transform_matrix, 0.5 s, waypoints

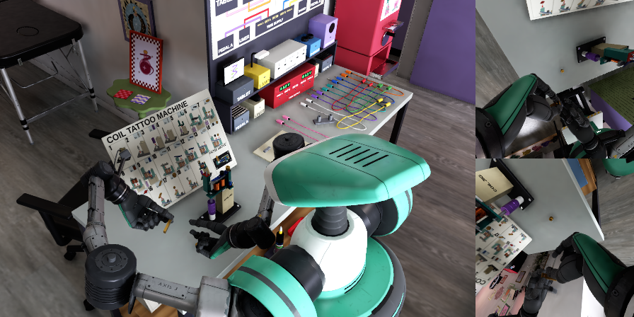R 379 79 1054, 96 28 3, 2 2 -100, 13, tips 15 27 125, 15 66 126, 6 43 74, -10 40 66, -21 39 59. L 441 116 1078, -86 -44 -26, -31 4 95, 0, tips 15 -35 124, 16 -56 126, 6 -45 63, -10 -43 56, -22 -42 51. Base. Camera -223 566 1950, 51 -56 -65, -74 -67 0
right matrix: 0.278 0.025 0.960 0.379 -0.960 0.020 0.278 0.079 -0.012 -0.999 0.029 1.054; gripper: 0.013; thumb: 0.015 0.027 0.125; index: 0.015 0.066 0.126; middle: 0.006 0.043 0.074; ring: -0.010 0.040 0.066; little: -0.021 0.039 0.059
left matrix: 0.406 -0.307 -0.860 0.441 -0.898 0.038 -0.438 0.116 0.167 0.951 -0.261 1.078; gripper: 0.000; thumb: 0.015 -0.035 0.124; index: 0.016 -0.056 0.126; middle: 0.006 -0.045 0.063; ring: -0.010 -0.043 0.056; little: -0.022 -0.042 0.051
base: 0.000 0.000 0.000

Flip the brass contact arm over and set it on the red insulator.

right matrix: 0.400 0.219 0.890 0.386 -0.900 -0.091 0.427 0.109 0.174 -0.972 0.160 1.064; index: 0.015 0.067 0.125; ring: -0.010 0.040 0.065
left matrix: 0.407 -0.307 -0.860 0.441 -0.898 0.038 -0.438 0.115 0.167 0.951 -0.260 1.078; thumb: 0.018 -0.055 0.117; index: 0.019 -0.037 0.117
